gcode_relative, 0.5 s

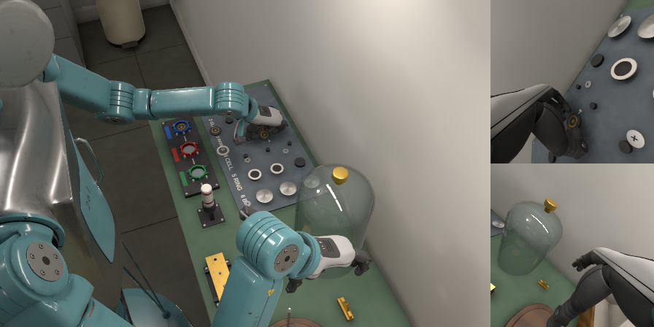R 478 -284 218, 0 0 -100, 100 0 0, 96, tips 15 -12 123, 21 106 124, 4 106 125. L 566 232 4, -3 24 -97, -100 0 3, 22, tips 17 -21 107, 16 -73 108, 7 -44 74. Base. Camera 261 -584 955, 18 61 -77, 94 -33 -4

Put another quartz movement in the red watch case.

T2 G91 G1 X-0.4 Y0.1 Z-2.1 A0.0 B0.0 C0.0 S17.3
T2 M100 (thumb) 0.8 -4.0 -0.1
T2 M100 (index) 0.8 4.6 0.2
